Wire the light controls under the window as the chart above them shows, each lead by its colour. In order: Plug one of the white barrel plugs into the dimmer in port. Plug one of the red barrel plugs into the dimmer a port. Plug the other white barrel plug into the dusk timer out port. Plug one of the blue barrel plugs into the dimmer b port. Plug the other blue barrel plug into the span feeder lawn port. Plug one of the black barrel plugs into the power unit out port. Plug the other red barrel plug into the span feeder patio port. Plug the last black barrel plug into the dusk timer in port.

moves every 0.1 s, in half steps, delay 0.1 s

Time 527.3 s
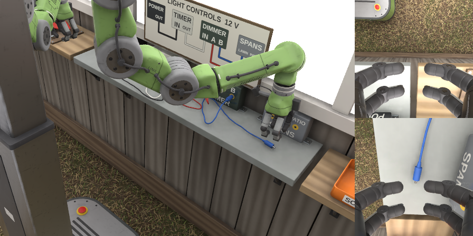C538 R587679465508600495556500583026t518479631i518521631m482521631r482479631e509627447 L399673586500600500423500563026t518521631i518479631m482479631r482521631e397635513

R504492496500530500500
R500496497500516500500
hold
hold
hold
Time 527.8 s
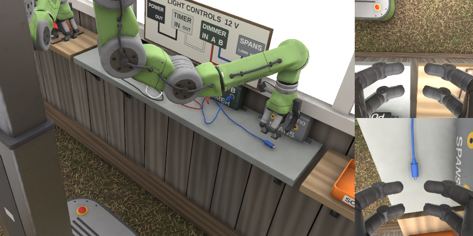C538 R589678464506600493575500567026t518479631i518521631m482521631r482479631e511626448 L399673586500600500423500563026t518521631i518479631m482479631r482521631e397635513

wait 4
R490512507500498500500
R481528518500496500500
R472546529501494501500
R469554535501494501500
R474554528
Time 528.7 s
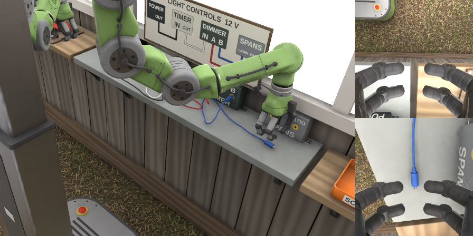C538 R586683468506600494573500569026t518479631i518521631m482521631r482479631e509628449 L399673586500600500423500563026t518521631i518479631m482479631r482521631e397635513

R483546517501498499500
R490536507501498499500
R496528501
R500514500
hold
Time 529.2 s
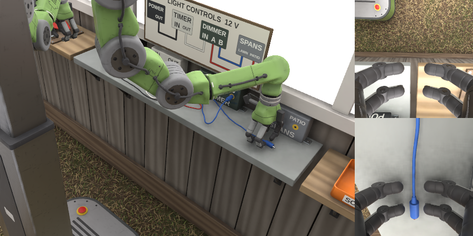C538 R582694472506600494571500570026t518479631i518521631m482521631r482479631e506632449 L399673586500600500423500563026t518521631i518479631m482479631r482521631e397635513

R499500499
hold
Rt500504500i500498500m500497500r500503500
Rt500506500i500495500m500495500r500505500
hold
Ri500496501m500495500r500505500
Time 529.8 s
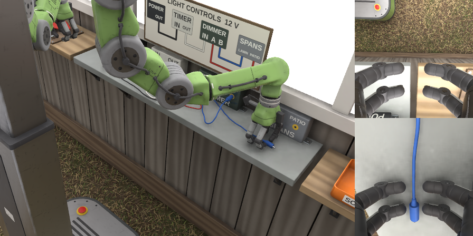C538 R582695472506600494571500570021t518482630i518519630m482519631r482481631e506632449 L399673586500600500423500563026t518521631i518479631m482479631r482521631e397635513

Rt500502501i500496501m500495500r500505500
Ri500496501m500495500r500505500
Rt500503500i500495500m500495500r500505500
Rt500503500i500495500m500500499r500500499
Rt500504500i500495500m500500499r500500499
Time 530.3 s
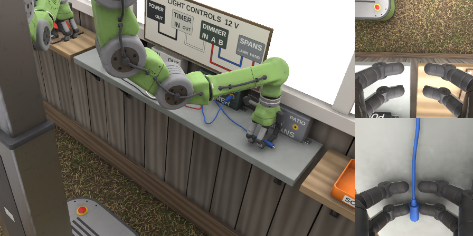C538 R582695472506600494571500570009t518487631i518512631m482513631r482487631e506632449 L399673586500600500423500563026t518521631i518479631m482479631r482521631e397635513

Rt500504500i500495500
Ri500495500
Rt500503500i500495500
Rt500504500i500495500
Ri500494500
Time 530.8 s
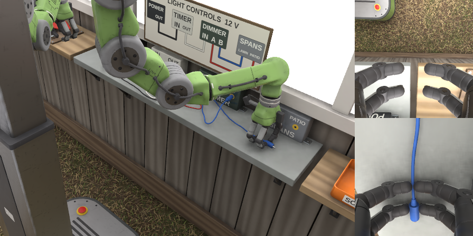C538 R582695472506600495571500570000t518491631i518507631m482514631r482486631e506632449 L399673586500600500423500563026t518521631i518479631m482479631r482521631e397635513

Rt500500499i500498499
Rt500506495i500488492m500489494r500511494
Rt500513490i500480484m500480487r500520487
Rt500517487i500475479m500475482r500525482
R499496499i500476481m500476484r500524484
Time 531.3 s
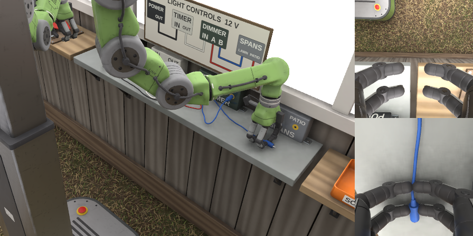C538 R582695472506600494571500570000t518492630i518505630m482512629r482488629e506632449 L399673586500600500423500563026t518521631i518479631m482479631r482521631e397635513

R496476498500494500500t500515489
R494456497500486500500
R490448498500466500500
R487454498499448499500
R487470501499436499500
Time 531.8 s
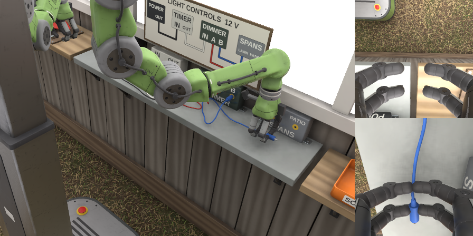C538 R581688472507600495562500578000t518493629i518505630m482512629r482488629e504631449 L399673586500600500423500563026t518521631i518479631m482479631r482521631e397635513

R487488501500434500500t501515489
R490498501499434501500
R492500500500434500500
R490500498500434500500
R492498497500436500500
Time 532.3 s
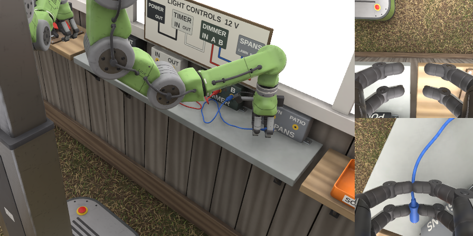C538 R578685473509600499509500600000t519493629i518505630m482512629r482488629e500631447 L399673586500600500423500563026t518521631i518479631m482479631r482521631e397635513

R492498497500436500500
R496498498500434500500
R496500498500434500500
R496500501500434500500
R501498507500438500500
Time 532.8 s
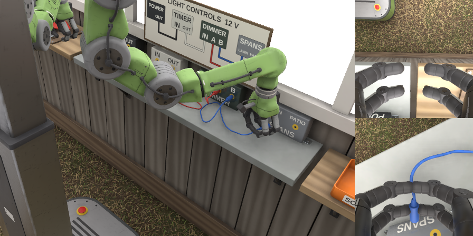C538 R577684473507600505448500585000t519494628i518503629m482512629r482488629e499630446 L399673586500600500423500563026t518521631i518479631m482479631r482521631e397635513

R508498514500446500500r500524484
R519498523500466500500
R522498529500484500500i500478483
R517498520
hold
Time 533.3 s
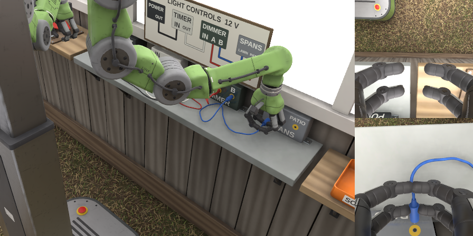C538 R581684478505600507422499563000t519494629i518503629m482512630r482488629e504628448 L399673586500600500423500563026t518521631i518479631m482479631r482521631e397635513

R499498499
hold
Re496480498
hold
hold
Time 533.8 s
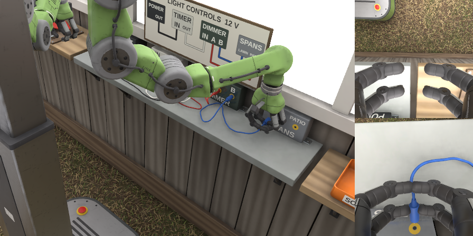C538 R581684478505600507423500563000t519494629i518503629m482512630r482488629e505627448 L399673586500600500423500563026t518521631i518479631m482479631r482521631e397635513

R507500507
R514500517497500500500t499515490
R517498520
R512498516
R510498513t500515489
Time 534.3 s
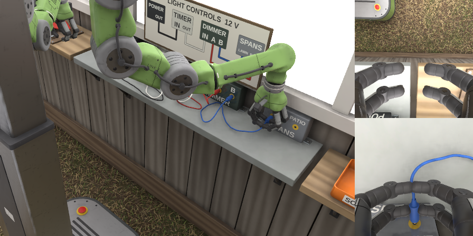C538 R583685481505600506423500563000t518494629i518503629m482512630r482488629e508625450 L399673586500600500423500563026t518521631i518479631m482479631r482521631e397635513

R510494513m500476483
R511494514
R514494517
R514494514
hold
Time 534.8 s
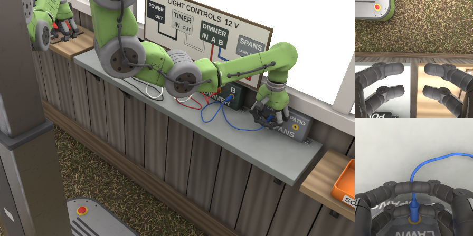C538 R585685483505600506423500564000t518494629i518503629m482512630r482488629e510624452 L399672586500600500423500563026t518521631i518479631m482479631r482521631e397635513

R504494504
R500496500
R497496497
R496496496
hold
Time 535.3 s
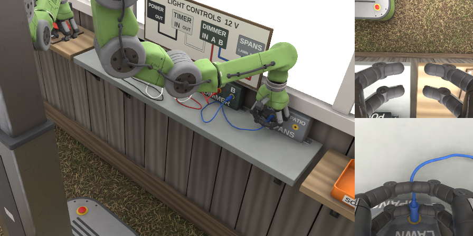C538 R585685483505600506423500563000t518494629i518503629m482512630r482488630e510624452 L399673586500600500423500563026t518521631i518479631m482479631r482521631e397635513

hold
hold
Rt500508493i500486489m500483489r500517489
R497498497500500500500t500495500i500503498m500497497r500503497
Rt500487502i500516501m500508501r500492501
Rt500485503i500519502m500509501r500490501
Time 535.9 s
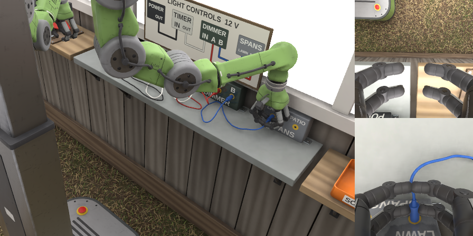C538 R585684483505600506423500563000t518491629i518505629m482513630r482487630e510624452 L399673586500600500423500563026t518521631i518479631m482479631r482521631e397635513

Rt500488502i500517501m500510501r500490501
R499498499t500496500i500507501m500505501r500495501
Rt500500499m500501500r500499500
Ri500499500
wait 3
R496484496 L513500496500488500500
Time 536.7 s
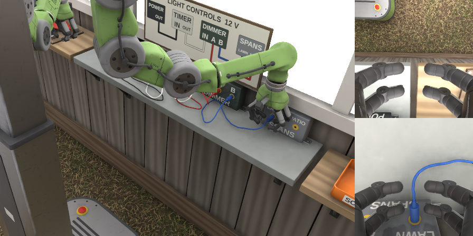C538 R585684483505600506423500563027t518479631i518522631m482521631r482478631e510624451 L399673586500600500423500563026t518521631i518479631m482479631r482521631e397635513

R490470490 L528502492501474499500
R481458474500502500500 L546504490503460497500
R468460455499506501500 L557506487503450497500
R462468437497512503500 L564506486503442497500
R457480423496520504500 L567506486504440499500
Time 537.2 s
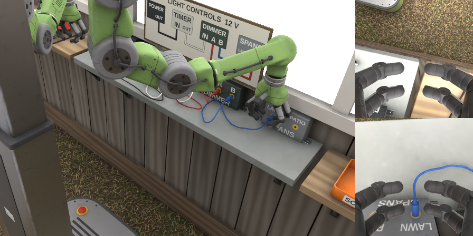C538 R581677478505600505424501565027t518479631i518522631m482521631r482478631e506624449 L408674584500600502409500541026t518521631i518479631m482479631r482521631e398637512

R454486414496524507500 L570506486504440499500
R455488413496524507500 L570506489503440497500
R459488420496524507500e461482476 L568506490503438497500
R462490428494522506500 L568506490504438499500
R470492443496516504500 L567506489504440499500
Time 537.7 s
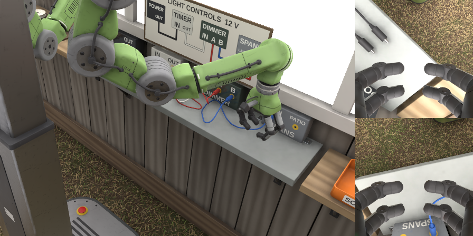C538 R570673458502600502438500578027t518479631i518522631m482521631r482478631e494624441 L426675581499600505401499489026t518521631i518479631m482479631r482521631e401641511

R478496460497510503500 L565506490504442499500
R489498477 L560504493503444500500
R495500491500502503500 L554504496503450500500
L545504498501460499500
L533502499501472499500
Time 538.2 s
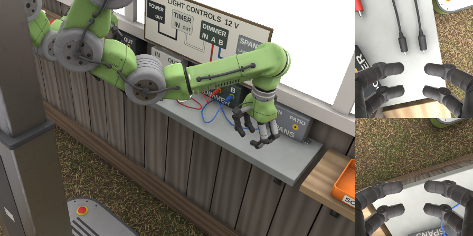C538 R566672449500600500445500583027t518479631i518522631m482521631r482478631e490622439 L442677580494600507419499442026t518521631i518479631m482479631r482521631e406642515

L516500502
L503498500
hold
hold
L507514490500498500500
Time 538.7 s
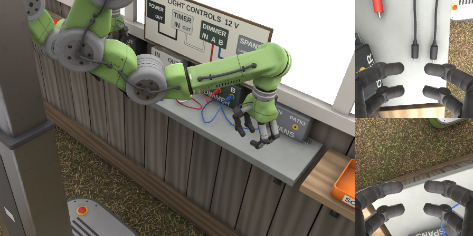C538 R566672449500600500445500583027t518479631i518522631m482521631r482478631e490622439 L447678580494600507426500432026t518521631i518479631m482479631r482521631e408641517

L517530481
L528544468499498499500
L531550465
L525548471
L516540482
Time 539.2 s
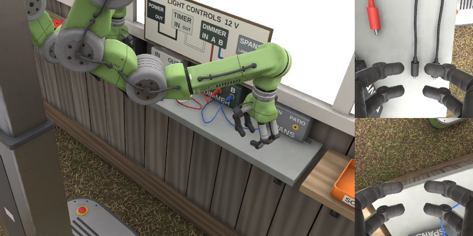C538 R566672449500600500445500583027t518479631i518522631m482521631r482478631e490622439 L451684575494600506427500431026t518521631i518479631m482479631r482521631e408643514

L510528496501502499500
L510518507501508499500
L514510514500514497500
L515506516499516499500
L507508510500512500500
